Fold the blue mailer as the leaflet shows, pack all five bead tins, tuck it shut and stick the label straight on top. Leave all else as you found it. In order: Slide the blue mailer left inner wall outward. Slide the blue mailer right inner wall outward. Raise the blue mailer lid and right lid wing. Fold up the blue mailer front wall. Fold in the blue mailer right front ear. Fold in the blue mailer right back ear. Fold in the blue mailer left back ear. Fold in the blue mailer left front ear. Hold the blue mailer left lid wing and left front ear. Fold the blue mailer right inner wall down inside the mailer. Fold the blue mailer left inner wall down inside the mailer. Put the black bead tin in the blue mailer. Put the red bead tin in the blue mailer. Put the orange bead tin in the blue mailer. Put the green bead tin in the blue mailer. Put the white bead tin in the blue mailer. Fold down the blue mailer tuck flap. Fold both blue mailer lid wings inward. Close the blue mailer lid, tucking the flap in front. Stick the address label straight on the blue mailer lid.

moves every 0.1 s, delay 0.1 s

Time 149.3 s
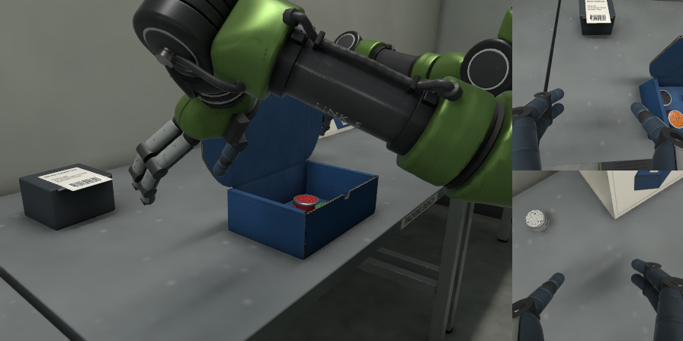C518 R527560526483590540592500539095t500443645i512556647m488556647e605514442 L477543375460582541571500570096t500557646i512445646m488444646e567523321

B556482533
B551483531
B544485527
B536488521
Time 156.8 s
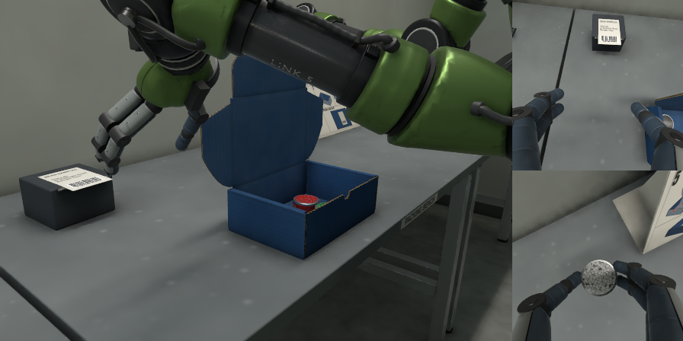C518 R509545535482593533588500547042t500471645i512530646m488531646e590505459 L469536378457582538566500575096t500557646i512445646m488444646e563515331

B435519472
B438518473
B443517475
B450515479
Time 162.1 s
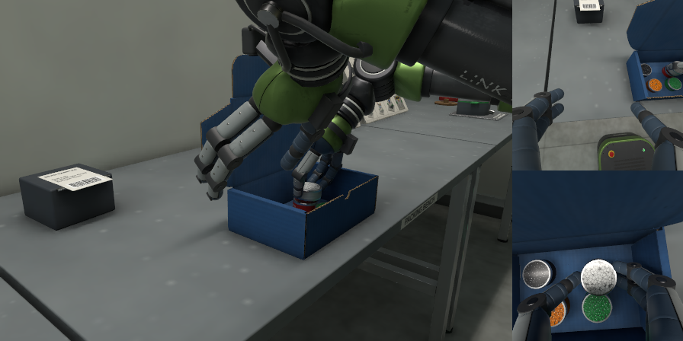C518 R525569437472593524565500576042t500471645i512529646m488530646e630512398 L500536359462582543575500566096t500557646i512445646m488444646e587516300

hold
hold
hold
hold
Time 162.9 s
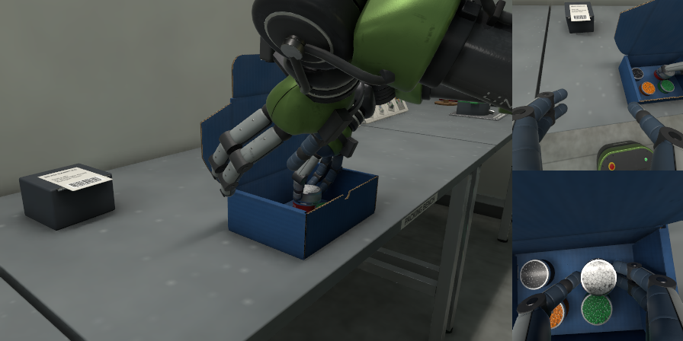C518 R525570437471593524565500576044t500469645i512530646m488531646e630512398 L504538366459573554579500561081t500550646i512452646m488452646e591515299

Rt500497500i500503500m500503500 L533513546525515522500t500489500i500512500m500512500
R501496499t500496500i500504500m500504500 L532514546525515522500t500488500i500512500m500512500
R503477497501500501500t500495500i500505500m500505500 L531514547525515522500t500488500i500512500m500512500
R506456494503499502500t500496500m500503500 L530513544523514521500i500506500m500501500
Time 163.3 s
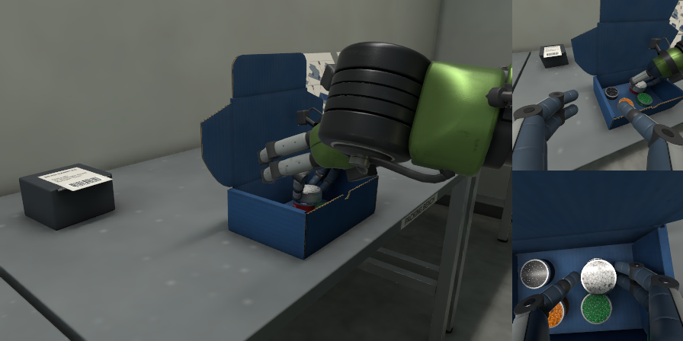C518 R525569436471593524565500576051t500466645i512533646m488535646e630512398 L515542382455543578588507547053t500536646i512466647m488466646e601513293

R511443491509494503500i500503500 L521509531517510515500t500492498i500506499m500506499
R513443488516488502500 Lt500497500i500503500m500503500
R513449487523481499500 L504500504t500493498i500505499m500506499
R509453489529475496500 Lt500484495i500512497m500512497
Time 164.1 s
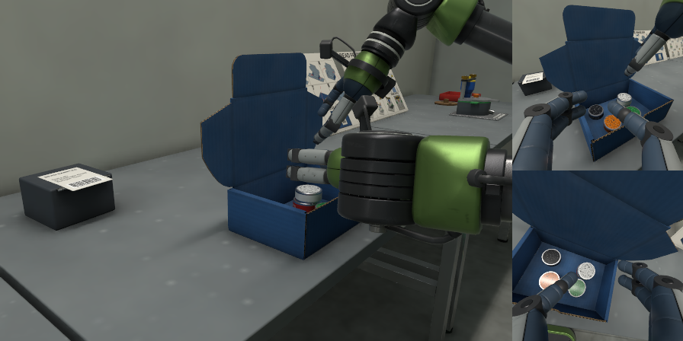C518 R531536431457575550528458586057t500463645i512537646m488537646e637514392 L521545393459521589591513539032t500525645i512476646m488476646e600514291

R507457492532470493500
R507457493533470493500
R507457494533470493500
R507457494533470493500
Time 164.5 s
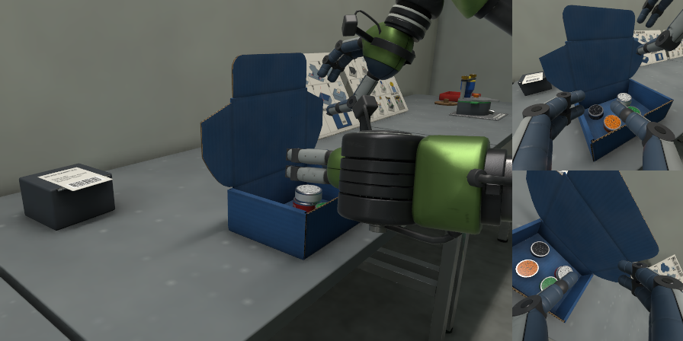C518 R532521429442557558495426568057t500463645i512537646m488537646e639514390 L521545393459521589591513539036t500527645i512474647m488474646e600514291

R507457494533470493500
R507459494531471494500
R505471495522480495500
R503484497512489498500
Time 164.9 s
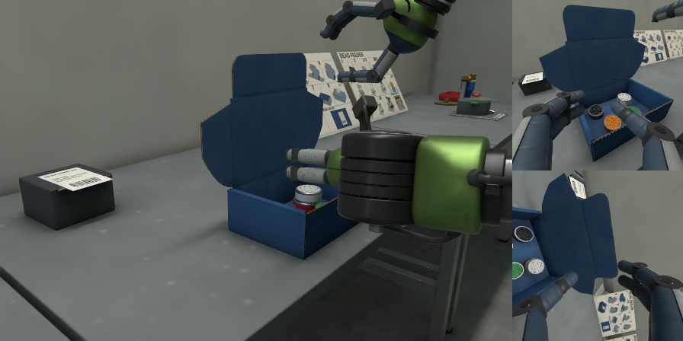C518 R534506427426541553471409530057t500463645i512537646m488537646e641515389 L521545393459521589591513539036t500527645i512474647m488474646e600514291

R501495499504497499500
hold
hold
hold
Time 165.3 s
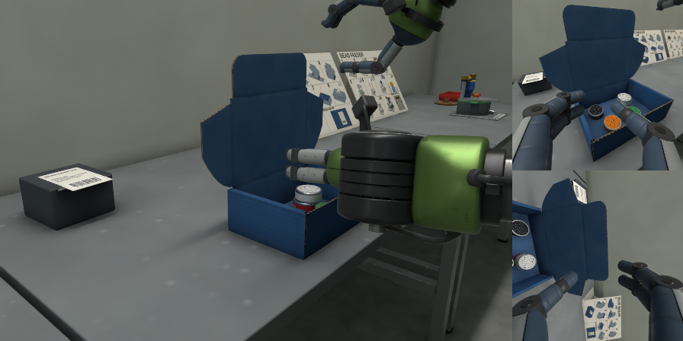C518 R534504426424539552468408522057t500463645i512537646m488537646e641515389 L521545393459521589591513539036t500527645i512474647m488474646e599514291

hold
L502499500
hold
L502499500
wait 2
R490501509501500501500t500501500i500499500 L502508511
R479503518t500508499i500494500m500494500 L503517522
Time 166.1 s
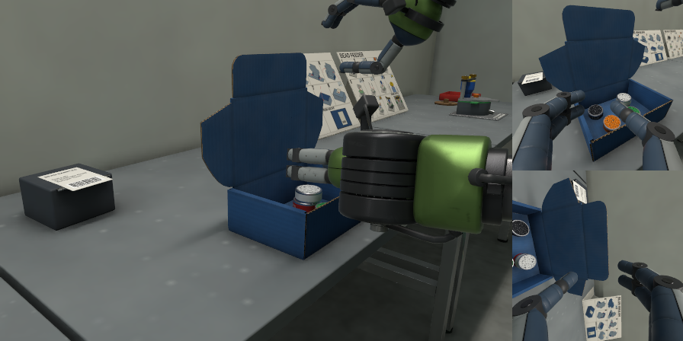C518 R534504426424539552468408522057t500463645i512537646m488537646e641515389 L521544393459521589591513539036t500527645i512474647m488474646e600513291

R470504526501499501500t500503500i500497500m500497500 L504524531
R468505528500499500500t500507500i500494500m500494500 L504526531500499500500
R468505528499499498500t500516497i500487498m500487498 L504525523
R470507526497500496500t500503500i500497500m500498500 L503523514
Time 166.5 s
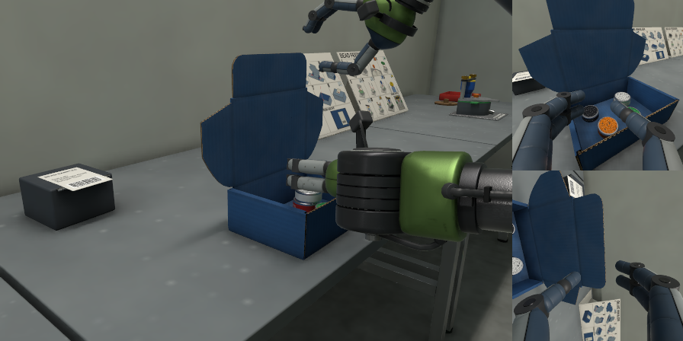C518 R526506434423538552469407521048t500468645i512533646m488533646e634513391 L522551401459520589591513539036t500527645i512474647m488474646e594515293

R473512523496500495500t500494501i500503501m500503501 L502521505
R477520520496500494500i500506501 L501518502
R484530513497500495500 L501513500
R491534508
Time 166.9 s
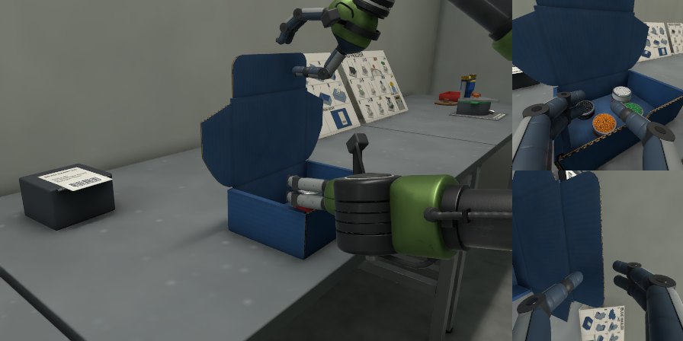C518 R516510442425544550464410525045t500469645i512530647m488531647e624510396 L523559405458520588591514540036t500527645i512474647m488474646e590515295

R499528502503500505500
R504517498508500512500
R507509496511500517500
R508506495513500519500
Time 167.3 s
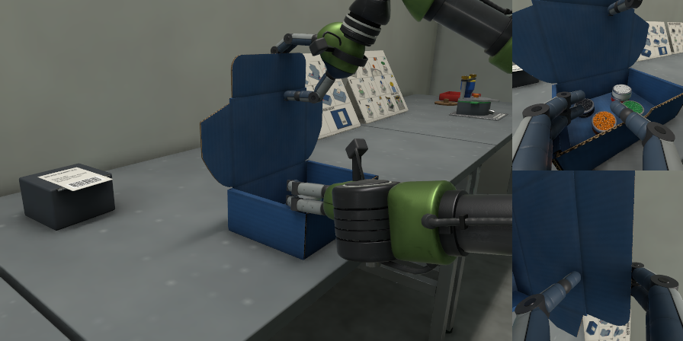C518 R513519444424541551466409523049t500467645i512534647m488532647e626511395 L523560405458520588591513540036t500527645i512474647m488474646e590515295

R507507496513500520500
R507509496513500520500t500502500m500497500
R507510497513500520500t500505499i500494499m500494499 Lt500501501
R507512497513500520500t500508499i500491499m500491499
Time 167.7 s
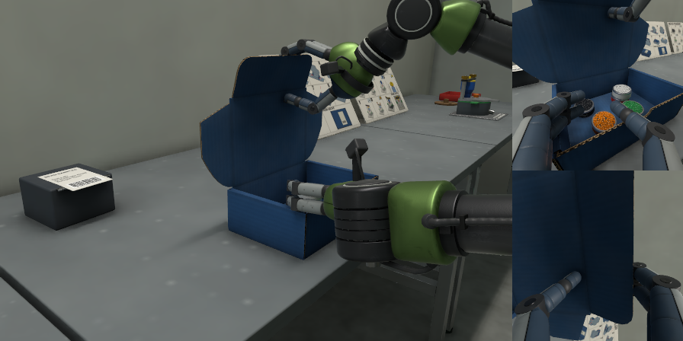C518 R515520442418516555487401509050t500468645i512536647m488535647e639514390 L523560405458520589591513540036t500527645i512474647m488474647e590515295

R507516497513500520500
R508522497512500518500t500504499i500493499m500492499 Lt500501500
R508529497509500514500t500499500i500495499m500494499
R508533497506500510500t500492501i500497500m500498500
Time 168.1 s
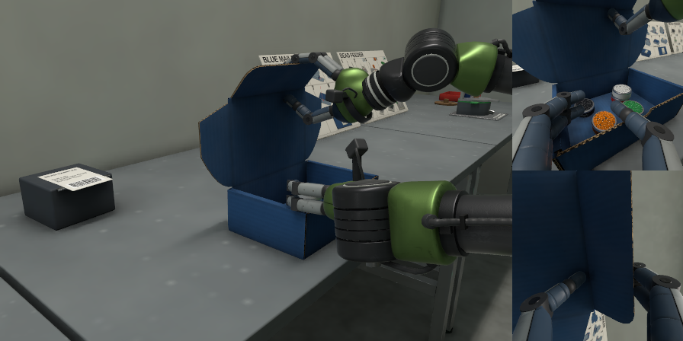C518 R517523441418489556509401494042t500475644i512534646m488534647e648515388 L523560405458520589591513540036t500527646i512474647m488474647e590515295

R507532496504499507500t500492502m500498500
R506523496
R504514498501500502500i500495500
Ri500494500m500494500
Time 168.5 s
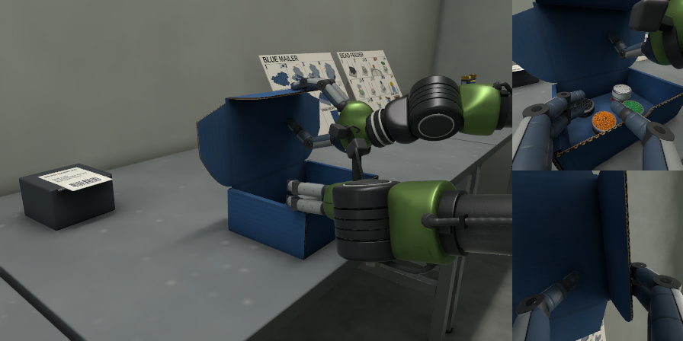C518 R519533440419477554519403487051t500468645i512536647m488536647e650516387 L523560405458520589591513540036t500527646i512474647m488474647e590515295

R501503500i500493500m500493500
Ri500493500
Ri500492499m500492499
R500500500500500500500 L500500500
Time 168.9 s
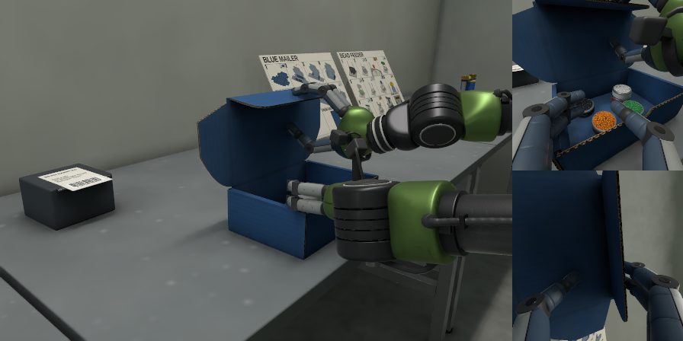C518 R519534440419476554520403487050t500467646i512534647m488535647e650516387 L523560405458520589591513540036t500527646i512474647m488474647e590515295

Ri500493499m500492498
Ri500493499
hold
hold
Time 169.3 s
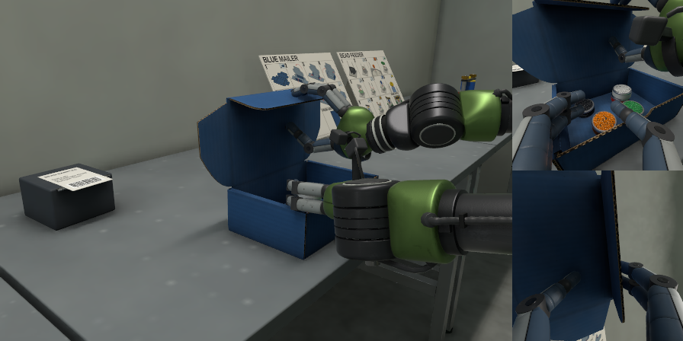C518 R519533440419476554520403487048t500467646i512532647m488532647e650516387 L522560405458521588591513540036t500527646i512474647m488474647e590515295

R501501500i500495499m500494499 Lt500501499
R501503500 L501501500
R503508499 L501503500m500500501
R504515499501500501500i500496499 L501504500
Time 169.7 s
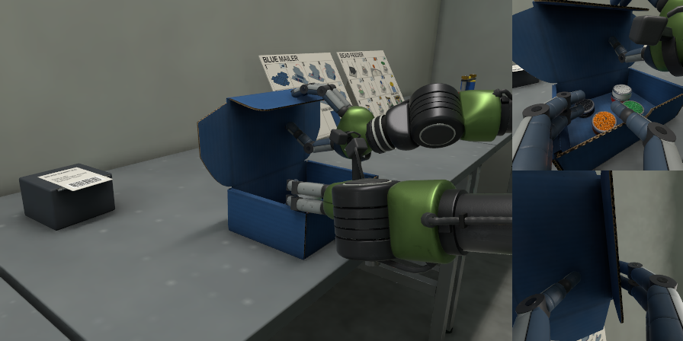C518 R519534440419476554520403487047t500467646i512531647m488532647e650516387 L522560405458521588591514540036t500527645i512474647m488474647e590515295

R505523499503501504500 Lt500500501i500501500m500501500
R505526498505500507500 L500504499t500497500i500504499m500504499
R503521498 Lt500496499m500505498
L500504500m500503499
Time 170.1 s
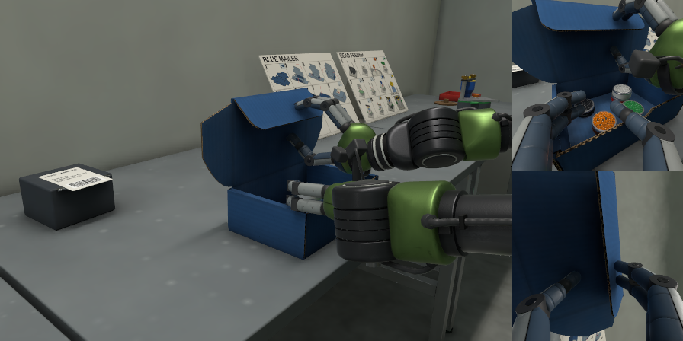C518 R521540439421470553525405483047t500467646i512531646m488533647e650516387 L522560405458520589591513540033t500526645i512476646m488475647e590515296

Ri500497499 Lt500498500i500500501m500501500
Lt500500501i500499500
Ri500498500
Ri500499500 Li500499500m500499500
Lt500501500
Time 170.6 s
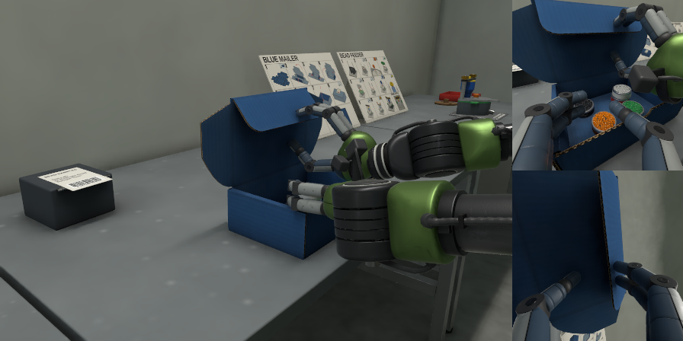C518 R521542439421468553526405482047t500467646i512530646m488532647e649516387 L522560405458520588591513540032t500525645i512476646m488475646e590515296

R501496500499500499500t500501500m500497500 Li500499501
R503483499497501495500t500506498i500496499m500495499 L500502499t500502500i500498500
R505470496494501492500 Lt500503500i500497500m500498500
R515461487490500486500t500505499i500496500 L501500499i500497500
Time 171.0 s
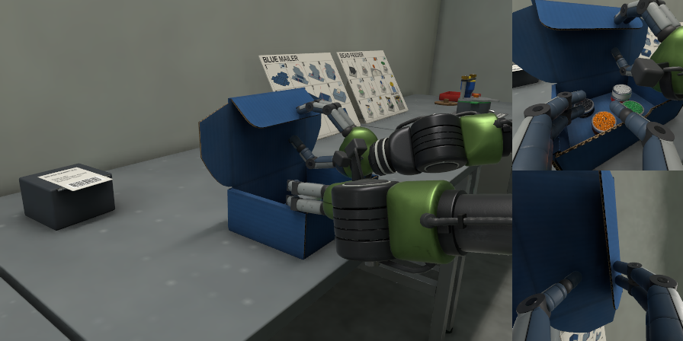C518 R521539439421471554524404484042t500470645i512529646m488531646e650516387 L522560405458521588591513540034t500526645i512475646m488475646e590515296

R527460475487499482500t500504500i500496500m500496500 L501499499t500503500m500497500
R540467470483500480500t500505500i500495500m500495500 L501492499t500503501
R547478473480502481500t500497502i500501501m500500501 L500482499t500503501m500496500
R546487494474507483500 L489469494498502499500
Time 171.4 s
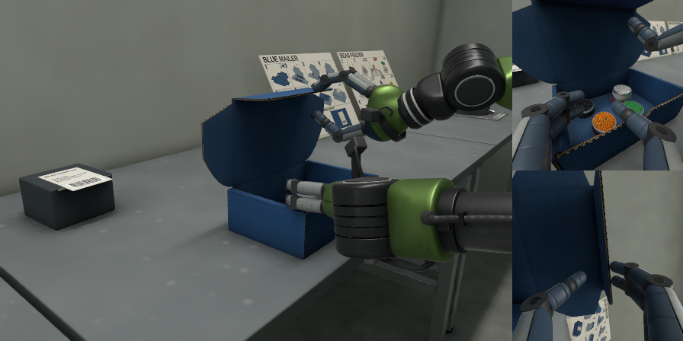C518 R531528432418497557503400500032t500476644i512525646m488526646e661515385 L522559405458521588591513540039t500529645i512473646m488473646e590515295

R540490517468511485500t500496501 L473460488496504496500m500499500
R534491537462513487500 L456456481493506494500t500499500m500501500
R531491546459513489500 L447455478492507493500
R530492551457511492500 L442455476491507493500
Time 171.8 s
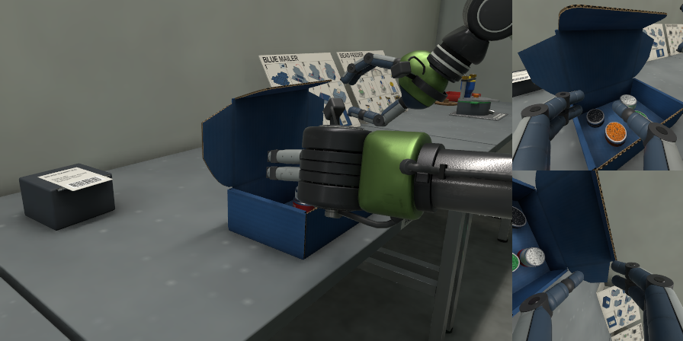C518 R544525437427533559488408537039t500471646i512528647m488527647e663515384 L513546401464527589593511535040t500529646i512473646m488471646e589515297

R529494554456509495500 L441456476491507492500
R525498557455507500500 L438460479491507492500
R519504560455505504500 L436468483491508492500
R505512560456503510500 L438490496490508492500
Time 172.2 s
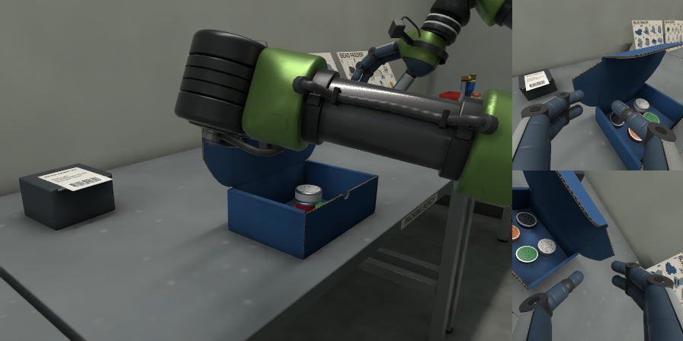C518 R553525454434563540489439579039t500471646i512528647m488527647e648515391 L493532394474539589597505526040t500529646i512473646m488472646e573515306

R490520556458502515500 L444516511490508492500
R476526548461501520500 L461525516492506493500
R468529540465500524500 L480518512
R472524529473500522500 L495506503
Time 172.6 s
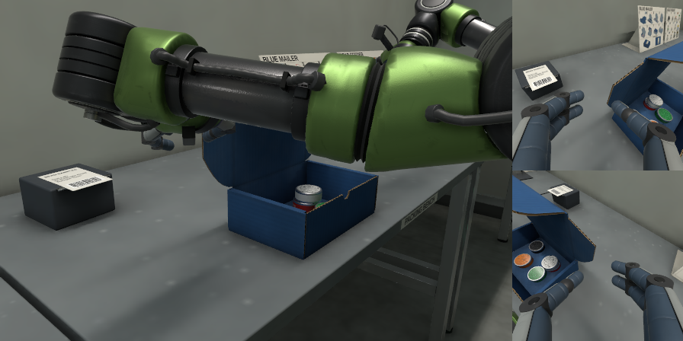C518 R548532472423563508497483599039t500471646i512528647m488527647e638511411 L475536396487549586599498516040t500529646i512473646m488472646e548508314

R484514516
R495505506494501506500
hold
hold
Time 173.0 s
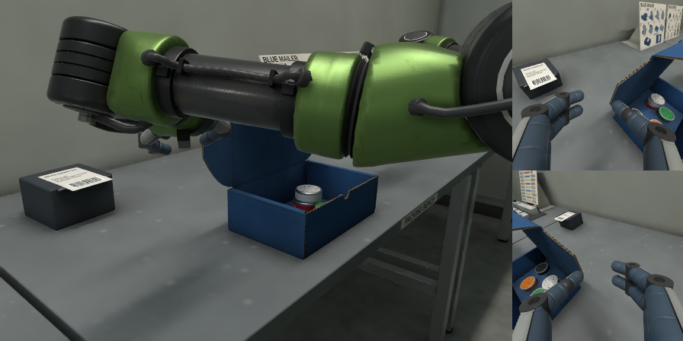C518 R543537478414550497498502600039t500471646i512528647m488527647e634506422 L475537397487550585599498516040t500529646i512473646m488472646e546507315

hold
R500500499
hold
R500499498 L500499500
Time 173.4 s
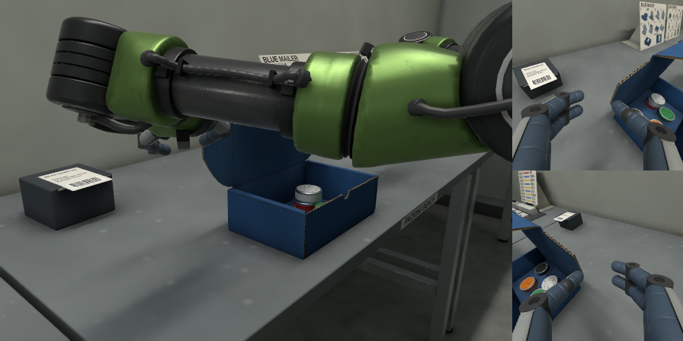C518 R542537478414551498498502600039t500471646i512528647m488527647e634506422 L475537397487550585599498516040t500529646i512473646m488472646e546507316

hold
hold
R501500499
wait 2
R493499490502496503500 L508499509502505503500
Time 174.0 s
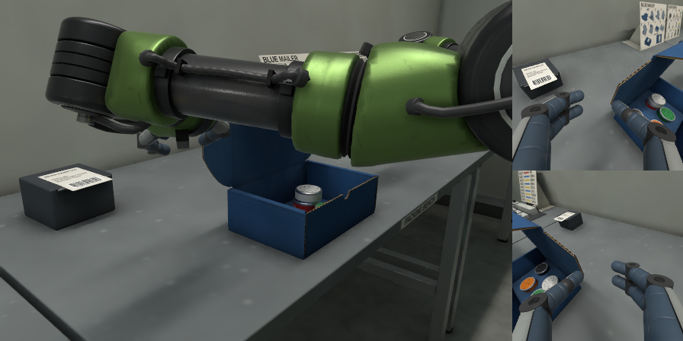C518 R542537477414551498498502600039t500471646i512528647m488527647e634507421 L475537397487550585599498516040t500529646i512473646m488472646e546507316

R485500480504492505500 L514500519504509505500
R480500474504491504500 L520500525504510504500
R480500474502493502500 L521500525502507502500
R481499475501495501500 L521499523500505501500
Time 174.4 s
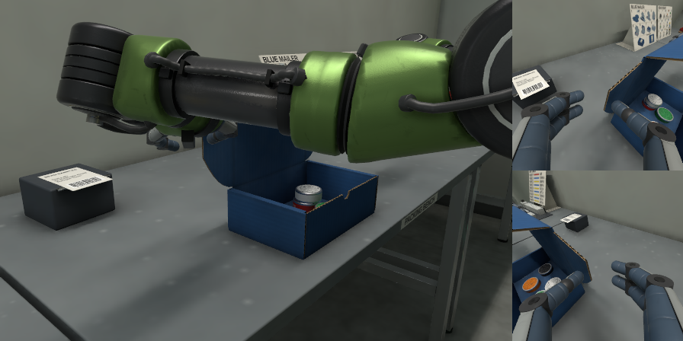C518 R538537472412547493492499600039t500471646i512528647m488527647e632507421 L478537402491547588600502509040t500529646i512473646m488472646e545506318

R483499477500496501500 L520499521500504500500
R488499484 L515499514
hold
hold
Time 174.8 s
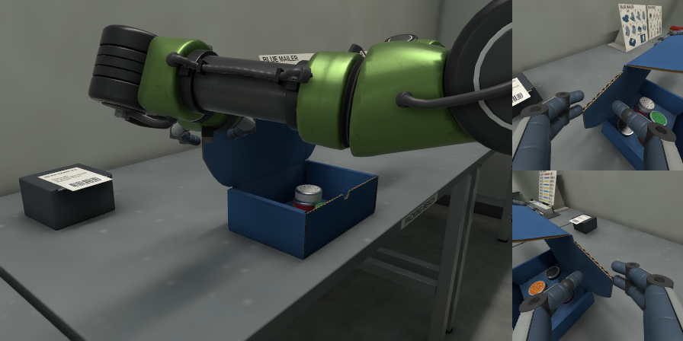C518 R532537465412547489487498599039t500471646i512528647m488527647e630507418 L485537409496547588600502504040t500529646i512473646m488472646e546506320

hold
R501499499
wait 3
R502498500
hold
hold
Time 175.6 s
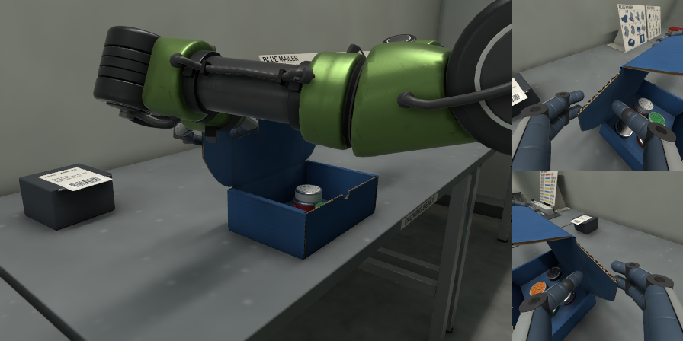C518 R532537464412547489486498599039t500471646i512528647m488527647e630507418 L485537410496547588600502504040t500529646i512473646m488472646e547507320

R501499499
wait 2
Rt500505500i500494500m500495500 Lt500494500i500505500m500504500
R501500499
Rt500505500i500494500m500495500 Lt500494500i500505500m500504500
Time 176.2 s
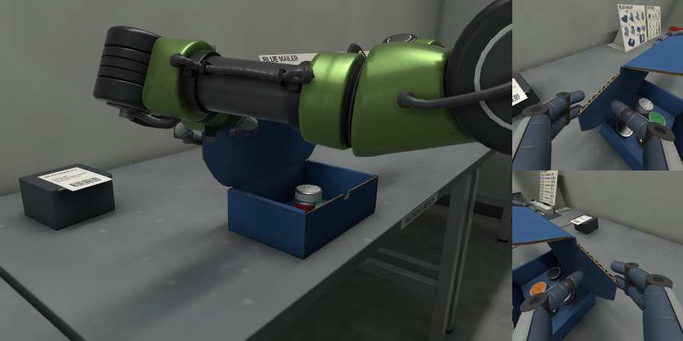C518 R532537464412547489486498599034t500474646i512525647m488525647e630507418 L485537410496547588600502504035t500526646i512475646m488474646e547507320

Rt500505500i500494500m500494500 Lt500494500i500505500m500504500
Rt500505500i500494500m500495500 Lt500494500i500505500m500504500
Rt500505500i500494500m500494500 Lt500494500i500505500m500504500
Rt500505500i500494500m500494500 Lt500494500i500505500m500504500
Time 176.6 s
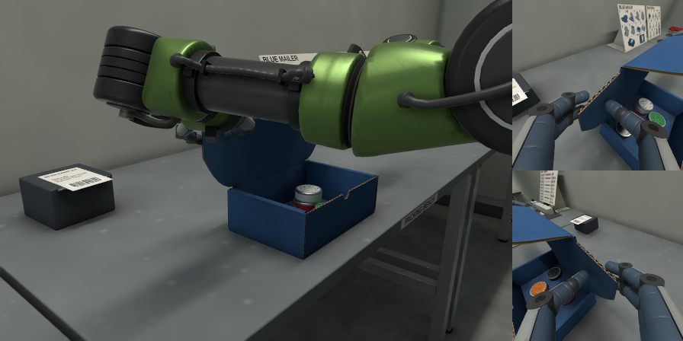C518 R532537464412547489486498599022t500480646i512518647m488519647e630507418 L485537410496547588600502504022t500519646i512481646m488478646e547507320

Rt500505500i500494500m500494500 Lt500494500i500505500m500504500
Rt500505500i500494500m500494500 Lt500494499i500505500m500504500
Rt500505500i500494500m500494500 Lt500500499i500505500m500504500
Rt500505500i500494500m500500499 Li500505500m500504500
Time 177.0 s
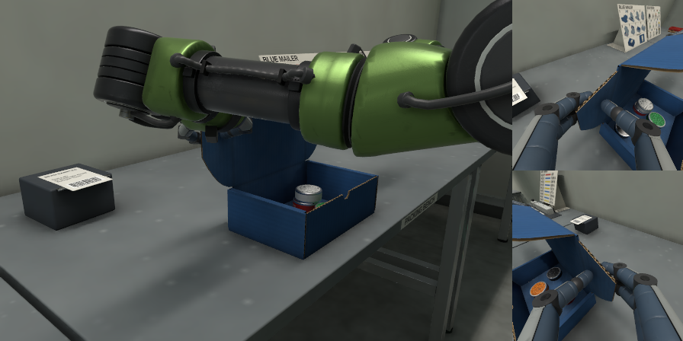C518 R532537464412547489486498599009t500486646i512511647m488513647e630507418 L485537410496547588600502503011t500513646i512486647m488483646e547507320

Rt500503500i500494500 Li500505500m500504500
Rt500510495i500492496m500489496 Li500505500m500505500
Rt500520489i500486492m500479492 Li500505500m500505500
Rt500527482i500480487m500473487 Li500501500m500501500
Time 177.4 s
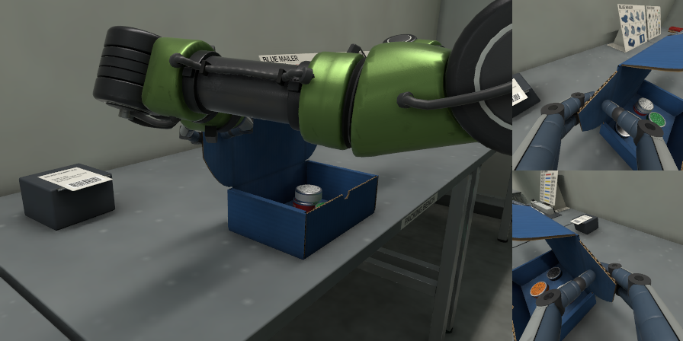C518 R532537464412547489486498599002t500489645i512505646m488512646e630507418 L485537410496547588600502504008t500515645i512492647m488487647e547507320

Rt500525484i500481489m500477488 Lt500489495i500507496m500508496
Rt500525485m500478489 Lt500481491i500513493m500514493
Rt500524486 Lt500488495i500508496m500510496
R501499500 Lt500489495i500509496m500509496
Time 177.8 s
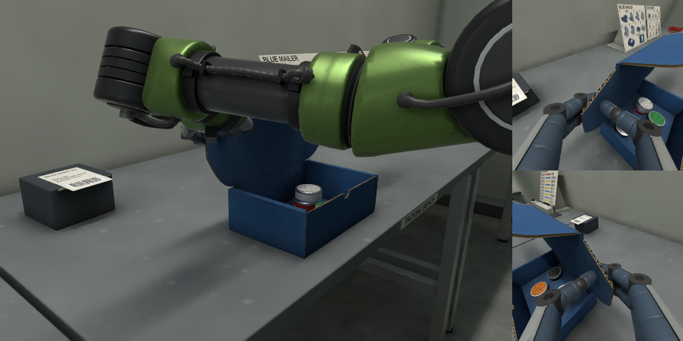C518 R532537464412547489486498599000t500491643i512504645m488509646e630507418 L485537410496547588600502503000t500510643i512496645m488490645e547507320

L500500498t500486494i500511495m500511495
R502499499 L501500498t500485492i500512493m500513494
R503498497 L503499497t500482490i500514492m500515493
R505498495 L505498495t500479489i500516491m500516492
R506498494 L507498494t500478487i500518490m500518491
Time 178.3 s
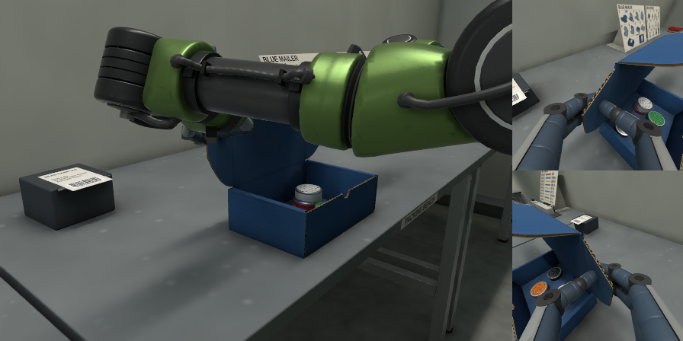C518 R532537464412547489486498599000t500491643i512504645m488509646e630507418 L486537410496547588600502503000t500510643i512496645m488491645e547507320

R507499493500500500500 L508499494
R506499492 L509499495t500478488
R505500492500502500500 L509500497500498500500m500518491
R504499491500506500500 L509499498500494500500
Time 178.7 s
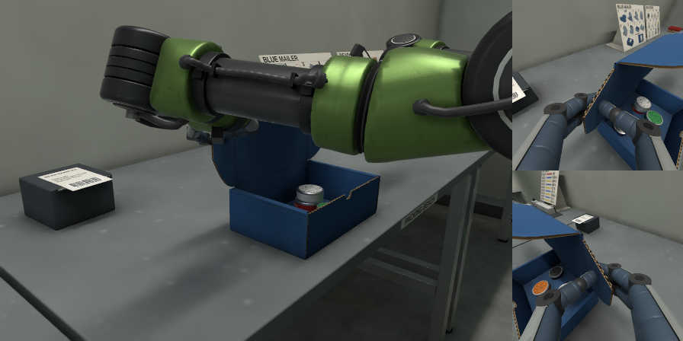C518 R534537462412547489486498599000t500492643i512504645m488509646e632508416 L488537408496547588600502504000t500509642i512496644m488491645e550508319

R502499491500509500500 L509499499500492500500
R502499491499509500500 L509499500501491500500
R501499490500511501500 L510499501501488500500
R500500488500516502500 L512500502502484501500t500480489i500520489m500519491
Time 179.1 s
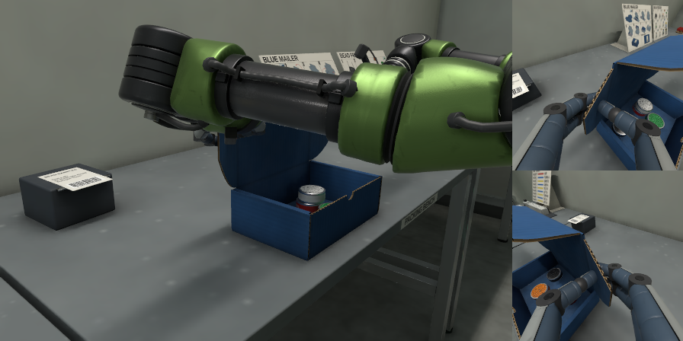C518 R535537460412547496494498600000t500492643i512504645m488509646e635511411 L490537407489547588599502511000t500508642i512496645m488491645e555510316

R500501484501520503500 L515502502502480501500
R500501482501523504500t500522487i500479489m500478489 L518501502504478502500
R501502481501523505500 L519502502505477502500
R501503481502522507500 L519504503507477504500
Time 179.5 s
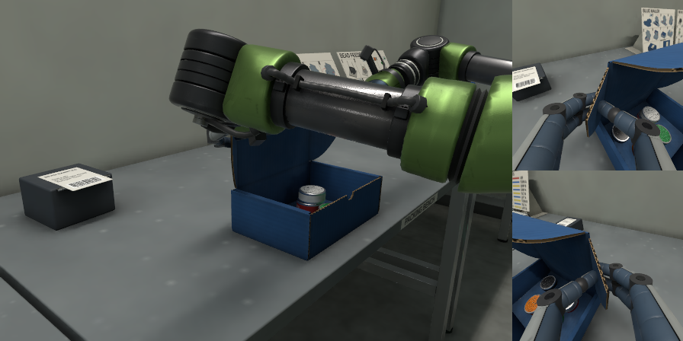C518 R535537457412545515515497599000t500493643i512506645m488508645e643514400 L493538407470545584595503532000t500507642i512495645m488492644e567514311

R501505481504521509500i500478488m500481491 L519505503508478505500i500522488m500516492
R501506481505521510500 L519506503509479506500
R501507481504521510500 L518507503509479506500i500523487m500514493
R500508482503521510500 L517508503509479505500
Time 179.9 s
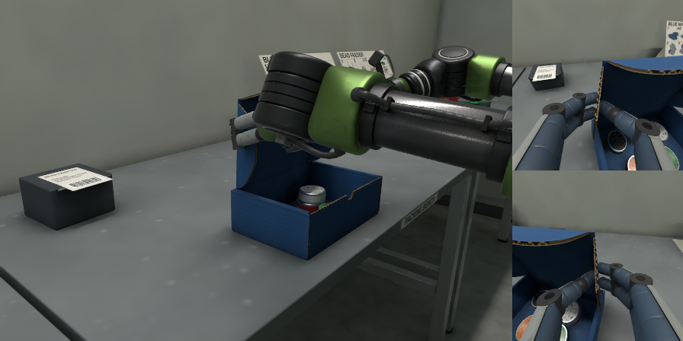C518 R536538452415536539541496591000t500492643i512506646m488506645e653516387 L498538408447536577583503556000t500508642i512494645m488494643e582516303

R501510483504517511500 L517510502511483506500
R505513484508511514500t500523486i500477487m500483492 L516513499513489510500
R508517485512505516500 L515517495514495514500m500512495
R511521486514501517500 L514520492514499517500
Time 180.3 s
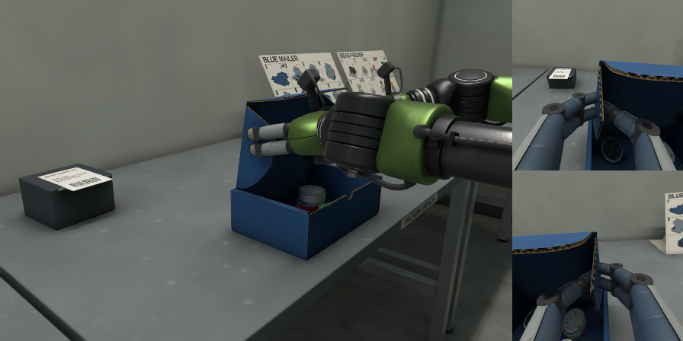C518 R537540448422522559560499580000t500492644i512507646m488506644e661515381 L503540408429522567569501573000t500508643i512494645m488494643e589515296

R511523488515500517500 L513522491514500518500
R510524489516499517500 L511524492514501519500
R508525491516499517500 L510524493515501519500
R507524492517499518500 L509523494515501520500
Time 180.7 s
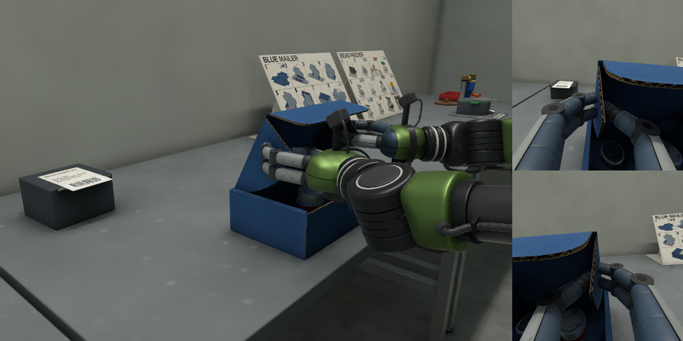C518 R541545444421496561561498579000t500492644i512507645m488506645e663515380 L507546404426496567567502574000t500508643i512494645m488495643e589515294

R507519494514499515500 L508518494512500516500
R504512496 L505511497507500510500
R501506497504500503500
hold
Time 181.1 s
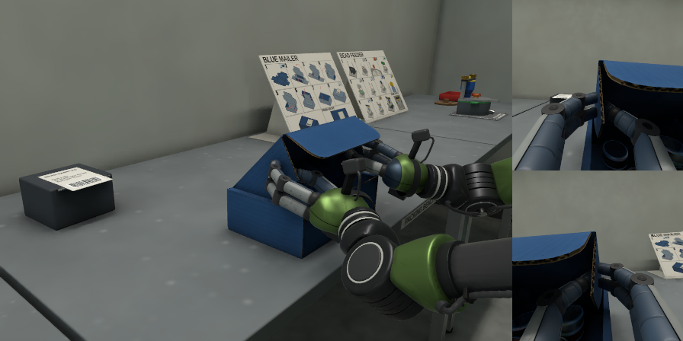C518 R544551442424472558561496579000t500492644i512506645m488506645e656516385 L509551402429472565567503574000t500509643i512494645m488495644e584516301

hold
R500501498
Lt500479487i500524486m500511495
hold
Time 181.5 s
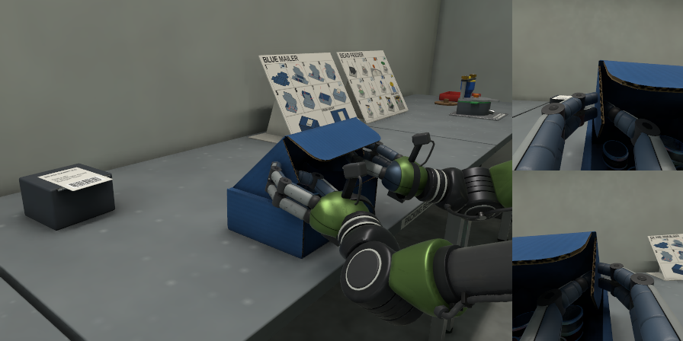C518 R544551442424470558562496579000t500492644i512506645m488506645e655516385 L509552402430471565567503574000t500509643i512494645m488495644e583516301

hold
Rt500512494i500488495m500492497
Rt500501500i500499500m500499500
Rt500499500i500501500m500501500
Rt500498500i500502500m500502500
Rt500496499i500502499m500503499
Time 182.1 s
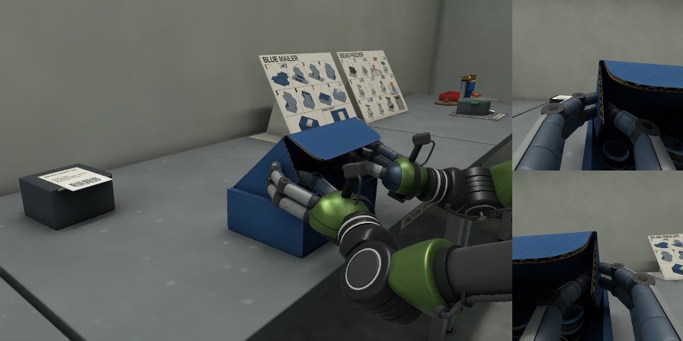C518 R544551442424471558562496579000t500491644i512509646m488508646e655516385 L509552402430471565567503574000t500509643i512494644m488495644e583516301

Rt500491500i500508500m500509500
Rt500483501i500518500m500520500
Rt500482502i500523500m500524500
hold
